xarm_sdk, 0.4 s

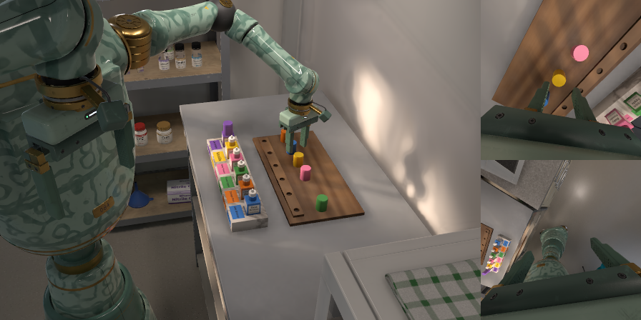R 409 -202 500, 0 0 -100, 0 -100 0, 110. L 331 577 81, 0 -1 -100, -36 -93 1, 44. Base. Camera 822 -502 879, -44 68 -59, 84 54 0
right.set_servo_cartesian([408.7, -202.0, 499.7, 180.0, 0.0, 0.0])
right.set_gripper_position(850)
left.set_servo_cartesian([331.2, 577.0, 80.9, 179.4, -0.3, -21.1])
left.set_gripper_position(342)
base.move(0.0, 0.0, 0.0)

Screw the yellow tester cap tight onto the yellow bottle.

right.set_servo_cartesian([408.2, -202.0, 499.7, 180.0, 0.1, 0.0])
left.set_servo_cartesian([339.5, 579.9, 68.8, 179.7, -0.4, -20.1])
